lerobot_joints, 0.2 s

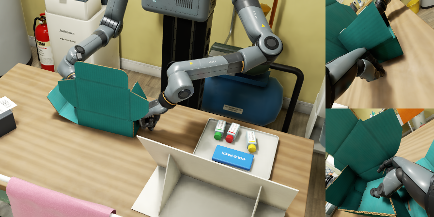R joints -1 14 -2 103 74 -53 23, 555 -114 62, 1 96 -27, 100 -4 -9, 35, tips 20 11 124, 27 82 125, 6 43 73, -13 41 65. L joints 39 49 -54 103 72 -53 -20, 548 82 19, 0 2 -100, -35 94 2, 0, tips 13 -42 123, 23 -47 124, 6 -43 68, -13 -41 60. Torso joints 653. Base. Camera 1550 483 1001, -73 -26 -64, -36 93 3
{"right_j1.pos": -0.6, "right_j2.pos": 14.4, "right_j3.pos": -1.9, "right_j4.pos": 103.5, "right_j5.pos": 74.4, "right_j6.pos": -53.0, "right_j7.pos": 23.5, "right_grip.pos": 37, "right_thumb_x.pos": 20.3, "right_thumb_y.pos": 10.8, "right_thumb_z.pos": 123.7, "right_index_x.pos": 26.8, "right_index_y.pos": 82.3, "right_index_z.pos": 124.8, "right_middle_x.pos": 5.6, "right_middle_y.pos": 43.2, "right_middle_z.pos": 73.0, "right_ring_x.pos": -13.2, "right_ring_y.pos": 40.7, "right_ring_z.pos": 65.4, "left_j1.pos": 39.4, "left_j2.pos": 49.0, "left_j3.pos": -54.0, "left_j4.pos": 102.6, "left_j5.pos": 71.6, "left_j6.pos": -52.5, "left_j7.pos": -19.7, "left_grip.pos": 0, "left_thumb_x.pos": 12.8, "left_thumb_y.pos": -42.2, "left_thumb_z.pos": 122.9, "left_index_x.pos": 23.4, "left_index_y.pos": -46.7, "left_index_z.pos": 123.5, "left_middle_x.pos": 5.6, "left_middle_y.pos": -43.4, "left_middle_z.pos": 67.8, "left_ring_x.pos": -13.3, "left_ring_y.pos": -41.0, "left_ring_z.pos": 60.2, "t1.pos": 653.3, "forward.pos": 0.0, "left.pos": 0.0, "turn_left.pos": 0.0}

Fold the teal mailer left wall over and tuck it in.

{"right_j1.pos": -0.3, "right_j2.pos": 14.0, "right_j3.pos": -1.6, "right_j4.pos": 100.8, "right_j5.pos": 75.9, "right_j6.pos": -53.4, "right_j7.pos": 22.6, "right_grip.pos": 37, "right_thumb_x.pos": 17.1, "right_thumb_y.pos": 11.4, "right_thumb_z.pos": 123.4, "right_index_x.pos": 26.6, "right_index_y.pos": 80.9, "right_index_z.pos": 124.9, "right_middle_x.pos": 5.6, "right_middle_y.pos": 43.8, "right_middle_z.pos": 73.2, "right_ring_x.pos": -13.2, "right_ring_y.pos": 40.7, "right_ring_z.pos": 64.6, "left_j1.pos": 39.4, "left_j2.pos": 50.6, "left_j3.pos": -53.2, "left_j4.pos": 105.2, "left_j5.pos": 71.9, "left_j6.pos": -53.7, "left_j7.pos": -18.4, "left_grip.pos": 0, "left_thumb_x.pos": 16.8, "left_thumb_y.pos": -42.2, "left_thumb_z.pos": 122.9, "left_index_x.pos": 23.4, "left_index_y.pos": -49.7, "left_index_z.pos": 124.5, "left_middle_x.pos": 5.6, "left_middle_y.pos": -43.4, "left_middle_z.pos": 72.8, "left_ring_x.pos": -13.3, "left_ring_y.pos": -40.0, "left_ring_z.pos": 65.2, "t1.pos": 652.8, "forward.pos": 0.0, "left.pos": 0.0, "turn_left.pos": 0.0}
